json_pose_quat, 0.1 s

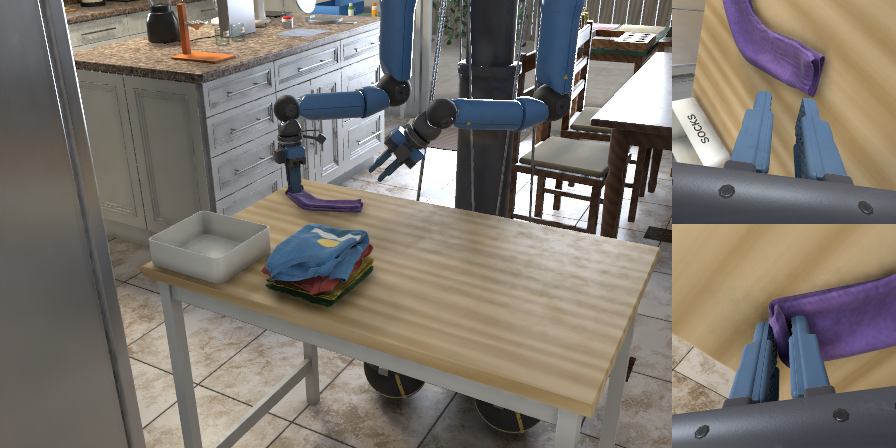R 335 -409 794, 7 8 -99, 62 78 10, 15. L 359 -139 888, 20 -68 -71, -20 68 -71, 22. Base. Camera 1888 572 1505, -80 -44 -41, -47 88 -3
{"right": {"position": [0.335, -0.409, 0.794], "rotation": [0.020, 0.329, 0.943, 0.048], "gripper": 0.015}, "left": {"position": [0.359, -0.139, 0.888], "rotation": [0.055, -0.132, 0.914, -0.379], "gripper": 0.022}, "base": [0.000, 0.000, 0.000]}

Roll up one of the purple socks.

{"right": {"position": [0.335, -0.408, 0.790], "rotation": [0.017, 0.329, 0.943, 0.047], "gripper": 0.013}, "left": {"position": [0.359, -0.140, 0.887]}}
